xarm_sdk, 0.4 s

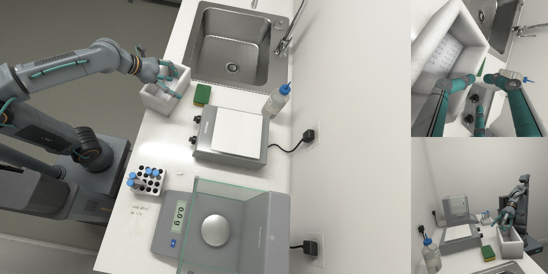R 315 -335 142, 36 -65 -67, -23 -76 61, 58, tips 0 -17 147, 15 9 147, -66 38 149. Camera -179 -496 809, 39 0 -92, 17 -98 8
arm.set_servo_cartesian([314.9, -335.2, 141.9, 137.4, -25.0, 4.6])
arm.set_gripper_position(346)
arm.move_thumb(0.0, -17.3, 146.7)
arm.move_index(14.7, 8.6, 146.6)
arm.move_middle(-66.0, 38.4, 149.3)

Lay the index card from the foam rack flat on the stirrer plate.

arm.set_servo_cartesian([304.6, -340.1, 162.0, 137.5, -24.9, 4.6])
arm.set_gripper_position(368)
arm.move_thumb(0.0, -17.0, 145.9)
arm.move_index(15.1, 9.0, 146.9)
arm.move_middle(-70.1, 40.7, 147.2)
